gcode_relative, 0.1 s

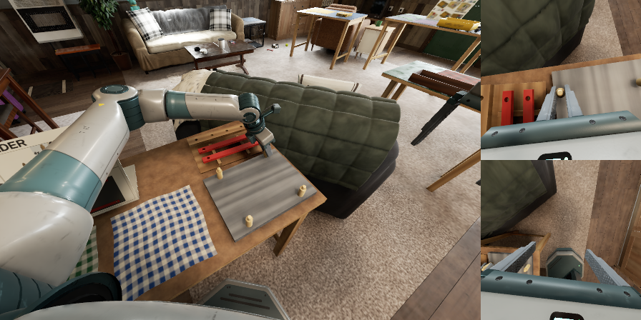R 489 -433 1077, 0 0 -100, -82 -57 0, 128. L 666 -17 857, 26 -31 -91, -77 -63 0, 20. Base. Head 9 48. Camera 133 11 1385, 66 11 -75, 16 -99 0

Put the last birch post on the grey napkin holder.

T2 G91 G1 X0.5 Y0.4 Z-4.3 A0.0 B0.0 C0.0 S0.0
